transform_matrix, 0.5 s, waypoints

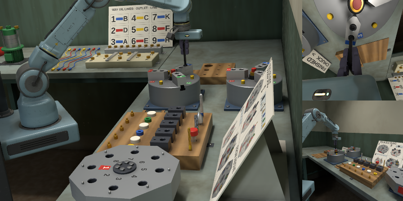R 661 -117 187, 1 0 -100, -68 73 -1, 7. Base. Camera -163 -1643 622, 37 86 -35, 90 -42 -9
matrix: -0.730 -0.683 0.013 0.661 -0.683 0.730 0.004 -0.117 -0.012 -0.006 -1.000 0.187; gripper: 0.007
base: 0.000 0.000 0.000

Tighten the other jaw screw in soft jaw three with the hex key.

matrix: -0.928 0.373 0.010 0.665 0.373 0.928 -0.001 -0.121 -0.010 0.003 -1.000 0.187; gripper: 0.000
